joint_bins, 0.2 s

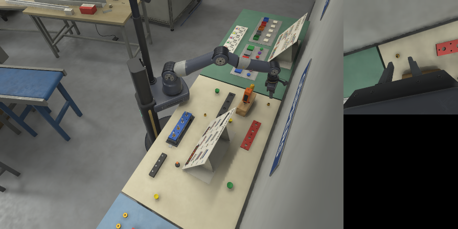R joints 33 69 29 -5 70 20, 640 -401 143, 13 -17 -98, -79 -61 0, 42. Torso joints 576. Base. Camera -299 -1101 1356, 17 57 -81, 92 -39 -9

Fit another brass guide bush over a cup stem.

124 143 122 126 118 134 97 128 128 128 128
